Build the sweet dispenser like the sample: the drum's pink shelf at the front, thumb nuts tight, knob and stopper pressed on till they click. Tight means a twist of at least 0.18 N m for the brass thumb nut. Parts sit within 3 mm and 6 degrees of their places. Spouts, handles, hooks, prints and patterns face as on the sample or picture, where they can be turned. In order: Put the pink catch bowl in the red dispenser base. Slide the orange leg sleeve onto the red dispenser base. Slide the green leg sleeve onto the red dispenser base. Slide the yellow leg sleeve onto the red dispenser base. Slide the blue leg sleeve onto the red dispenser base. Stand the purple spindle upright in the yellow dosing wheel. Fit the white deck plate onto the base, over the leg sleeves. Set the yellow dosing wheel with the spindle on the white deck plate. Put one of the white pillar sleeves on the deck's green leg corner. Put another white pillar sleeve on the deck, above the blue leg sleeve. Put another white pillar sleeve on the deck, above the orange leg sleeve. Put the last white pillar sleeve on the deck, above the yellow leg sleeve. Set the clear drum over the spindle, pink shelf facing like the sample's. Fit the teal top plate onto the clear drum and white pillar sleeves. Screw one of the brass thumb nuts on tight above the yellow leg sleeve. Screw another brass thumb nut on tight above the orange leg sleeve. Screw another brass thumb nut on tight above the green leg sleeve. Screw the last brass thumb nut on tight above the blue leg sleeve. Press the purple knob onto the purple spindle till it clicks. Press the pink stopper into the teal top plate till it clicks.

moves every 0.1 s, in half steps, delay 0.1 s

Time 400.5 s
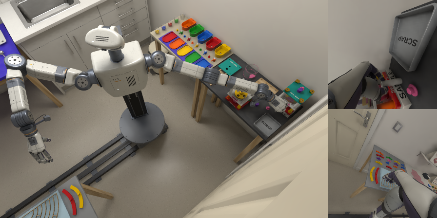C562 R330756328500600500530500405096t515488623i521606624m504606625r487607622l472604602e291700426 L672804408563572531453503588004t515468624i516441625m507456570r490460562l479460556e556758442

Lm500500497r500500497l500500498
Lm500500497l500500498
L500500500m500500497r500500497l500500498
R500492500e500494500 L500494500e500494500
R500480500e500482500 L500482500m500500497r500500497l500499498e500482500
R500468500e500468500 L500468500e500468500
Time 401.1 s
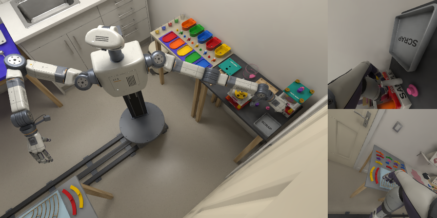C562 R330755328500600500530500405096t515488623i521606624m504606625r487607622l472604602e291698426 L672803408563572531453503588004t515468624i516441625m507456567r491460559l479460554e556756442

R500458500e500460500 L500456500m500500497r499499498l500499498e500460502
R500450500e500458500 L500448500e501460506
R500450500e500460502 L500450500e500462506
R500460500e500460500 L499460502m500499498r500499499l500499499e500462502
